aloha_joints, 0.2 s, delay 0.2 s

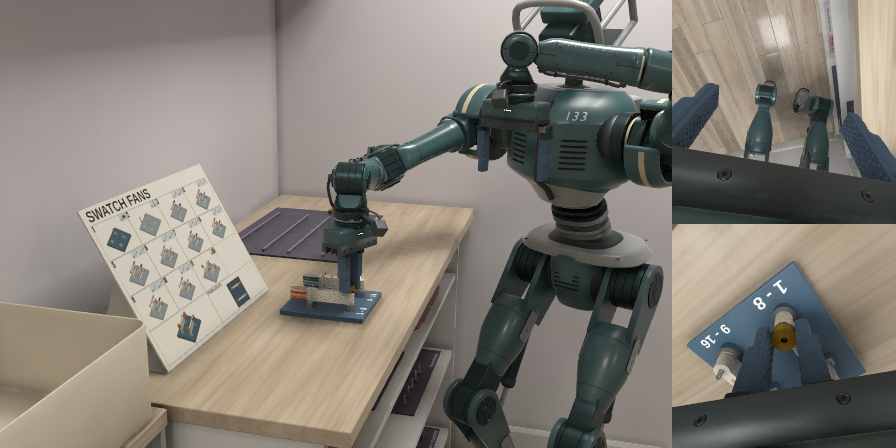R joints 73 12 -60 52 60 -99 -61, 607 -131 865, 1 0 -100, 100 7 1, 21. L joints 124 29 -101 88 -61 98 -122, 459 122 1107, 0 0 -100, 0 -100 0, 110. Torso joints 338. Base. Camera 1706 894 1399, -69 -67 -26, -70 72 0
[2.159, 0.509, -1.756, 1.529, -1.067, 1.703, -2.136, 1.00, 1.278, 0.215, -1.049, 0.911, 1.054, -1.729, -1.067, 0.19, 0.338, 0.000, 0.000, 0.000]

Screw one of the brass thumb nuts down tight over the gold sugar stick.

[2.159, 0.508, -1.756, 1.528, -1.066, 1.704, -2.136, 1.00, 1.252, 0.193, -0.973, 0.900, 0.984, -1.762, -0.170, 0.17, 0.338, 0.000, 0.000, 0.000]
